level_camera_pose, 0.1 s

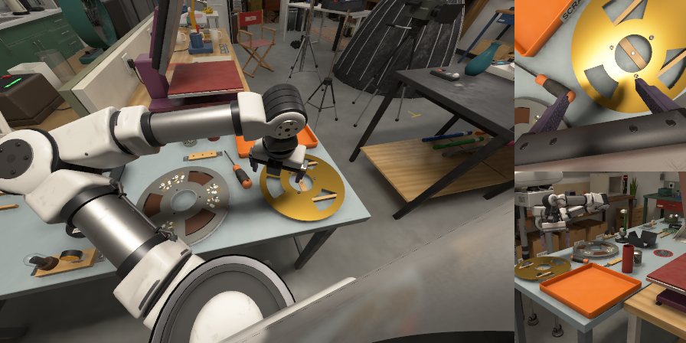R 53 362 306, 5 97 26, 95 3 -30, 110. Base. Camera 454, 0 76 65, 100 0 0
R513590327505597526595503470110 B500500500

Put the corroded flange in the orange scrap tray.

R499590322502596529595507471110
